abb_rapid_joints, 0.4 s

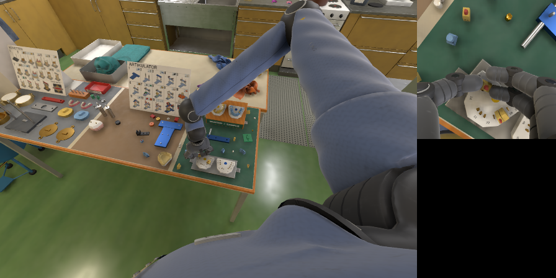R joints 94 30 -126 123 -63 -27 -94, 604 -149 34, 21 -7 -97, 5 -100 8, 6, tips 0 -17 159, 15 8 159, -15 15 161. Torso joints 809. Base. Head -20 52. Camera 128 -31 797, 58 -21 -79, -34 -94 0
MoveAbsJ [94.3,29.5,-126.4,122.9,-62.6,-27.1,-93.9], vmax, fine, tool0;
g_MoveTo 6.0;
Set_thumb [0.0,-16.9,158.6];
Set_index [15.2,8.1,159.1];
Set_middle [-15.2,15.0,160.9];
Set_torso [808.6];
Set_base [0.0,0.0,0.0];
Set_head [-20.0,51.9];

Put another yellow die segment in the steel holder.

MoveAbsJ [94.2,29.6,-126.4,122.7,-62.4,-27.1,-94.2], vmax, fine, tool0;
g_MoveTo 0.0;
Set_thumb [0.0,-14.8,157.4];
Set_index [15.2,8.0,159.1];
Set_middle [-15.2,11.6,159.2];
Set_base [0.0,0.1,0.0];
